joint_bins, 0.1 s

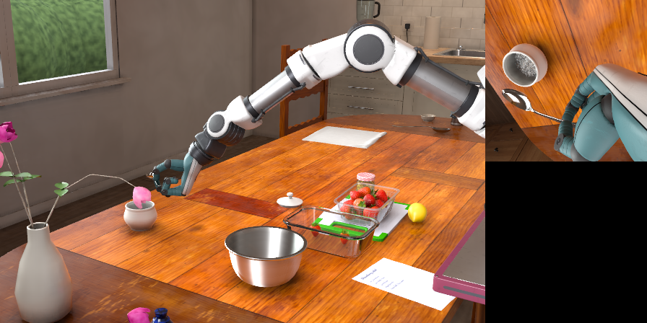R joints -25 54 -5 74 41 11 131, 1076 238 163, 84 52 -17, -10 -15 -98, 0, tips 19 38 106, 20 50 107, 7 45 62, -10 43 55. Camera 103 1327 643, 52 -81 -28, -84 -54 0

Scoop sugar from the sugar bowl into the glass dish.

135 131 136 122 133 135 129 1 128 129 127 128 128 128 128 128 128 128 128 128
